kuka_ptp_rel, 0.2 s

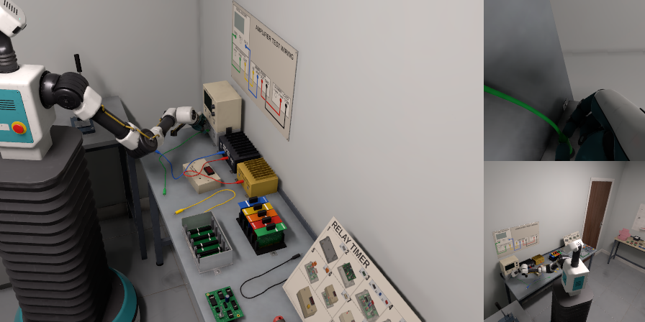R joints 13 35 71 24 -38 -46, 513 -574 31, 22 -63 -75, 90 42 -8, 2, tips 18 35 106, 18 58 108, 7 45 63, -10 43 56, -22 42 51. Torso joints 451. Base. Camera -1359 -787 1207, 81 2 -58, 4 -100 3

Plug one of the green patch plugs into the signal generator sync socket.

PTP_REL {A1 0.52, A2 0.02, A3 -0.73, A4 0.46, A5 0.15, A6 -0.64}
GRIP(0.0)
